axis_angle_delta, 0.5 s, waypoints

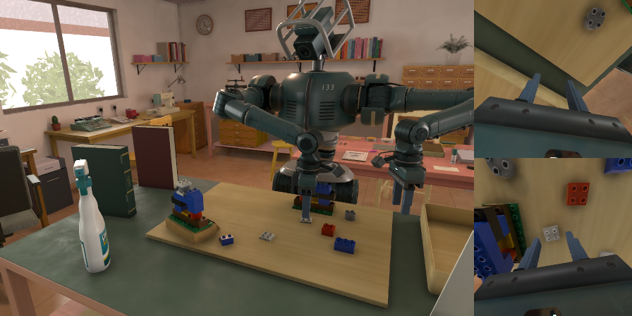R 408 76 53, 1 -1 -100, 98 19 1, 50. L 341 322 86, 0 0 -100, -93 -37 0, 50. Base. Camera 1236 281 474, -85 -44 -29, -46 89 -3

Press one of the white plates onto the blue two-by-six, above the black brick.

right position: -0.3 0.0 -2.2; rotation: -0.05 0.09 1.00 0.5
